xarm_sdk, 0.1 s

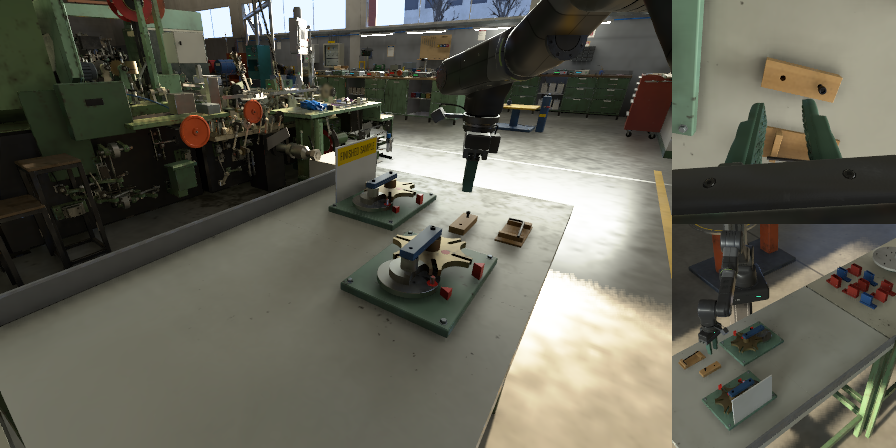R 698 -288 120, 5 -1 -100, 70 -71 5, 30. Base. Camera 171 309 376, 81 -40 -43, -45 -89 -1
arm.set_servo_cartesian([697.5, -287.6, 120.2, 177.4, -1.5, 44.5])
arm.set_gripper_position(229)
base.move(0.0, 0.0, 0.0)

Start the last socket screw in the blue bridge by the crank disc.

arm.set_servo_cartesian([713.7, -317.7, 105.9, 177.0, -0.6, 54.0])
base.move(0.1, -0.1, 0.0)
